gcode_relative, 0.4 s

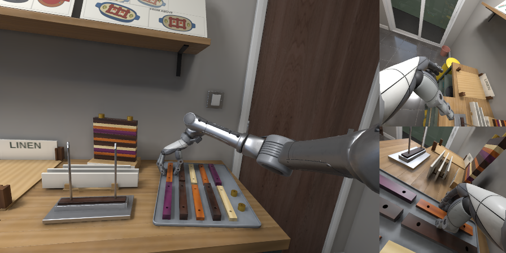R 733 -391 20, -9 8 -99, 67 74 0, 30, tips 15 27 134, 25 73 135, 6 74 135, -11 75 131. L 574 228 371, 64 -49 -59, -36 -87 33, 104, tips 9 10 133, 25 -112 135, 7 -113 135, -11 -113 131. Base. Camera 195 89 386, 66 -72 -21, -72 -69 9

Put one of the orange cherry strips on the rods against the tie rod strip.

T1 G91 G1 X0.0 Y0.0 Z0.0 A0.0 B0.0 C0.0 S21.6
T1 M100 (thumb) 0.9 4.3 -0.1
T1 M100 (index) 0.0 -4.1 0.0
T1 M100 (middle) 0.0 -4.6 -0.2
T1 M100 (ring) 0.0 -5.5 0.0
